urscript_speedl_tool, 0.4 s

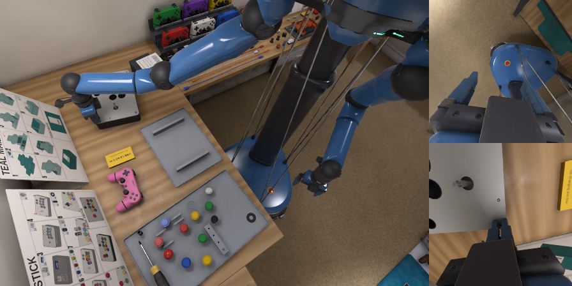R -437 888 571, 1 100 1, 42 0 -91, 8. L 506 1024 336, 0 100 0, -89 0 45, 94. Base. Camera 1734, 7 88 47, 100 -8 0

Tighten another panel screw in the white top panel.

speedl(in_tool([-0.001, -0.001, 0.000, 0.00, 0.00, 0.20]), a=5) # right
rq_move(193) # right
speedl(in_tool([0.000, 0.000, 0.000, 0.00, 0.00, 0.00]), a=5) # left
rq_move(0) # left
set_base([0.000, 0.000, 0.000])
